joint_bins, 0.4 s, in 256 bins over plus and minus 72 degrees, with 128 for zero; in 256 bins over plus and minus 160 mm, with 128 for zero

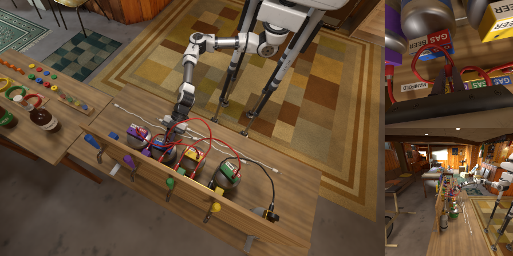R joints 74 84 -93 97 -126 41 -143, 897 -228 249, 80 -1 -60, 0 100 -2, 16. Torso joints 662. Base. Camera 1186 5 1085, -44 -17 -88, -45 89 5

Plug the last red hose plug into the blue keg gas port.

128 127 127 128 126 127 129 1 128 128 128 128
